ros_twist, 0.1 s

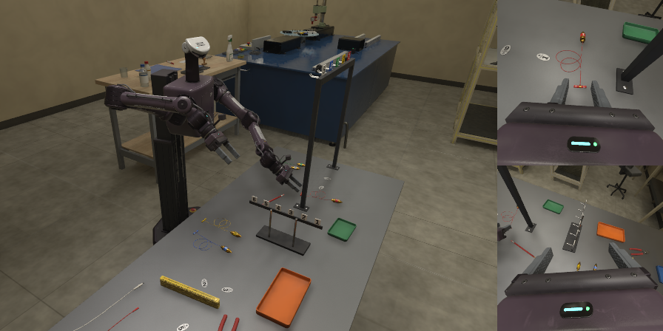R 426 -470 338, 77 -16 -61, 2 -96 28, 110. L 669 -124 41, 82 -7 -57, -8 -100 -1, 43. Base. Camera 799 -1629 979, -22 85 -48, 96 27 3

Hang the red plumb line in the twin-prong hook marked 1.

right_twist: {linear: {x: 0.000, y: 0.000, z: 0.000}, angular: {x: 0.00, y: 0.00, z: 0.00}}
right_gripper: {position: 0.110}
left_twist: {linear: {x: 0.013, y: 0.001, z: -0.018}, angular: {x: -0.06, y: 0.03, z: 0.07}}
left_gripper: {position: 0.043}
cmd_vel: {linear: {x: 0.000, y: 0.000}, angular: {z: 0.00}}
